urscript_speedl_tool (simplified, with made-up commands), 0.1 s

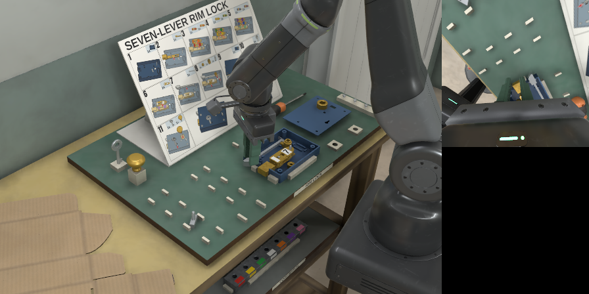R 83 787 996, 1 100 1, -36 0 93, 19. Base. Camera 1694, 1 61 79, 100 -2 0

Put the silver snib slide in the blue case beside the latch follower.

speedl(in_tool([0.202, -0.136, -0.004, 0.01, 0.02, 0.72]), a=5)
rq_move(212)
set_base([0.000, 0.000, 0.00])
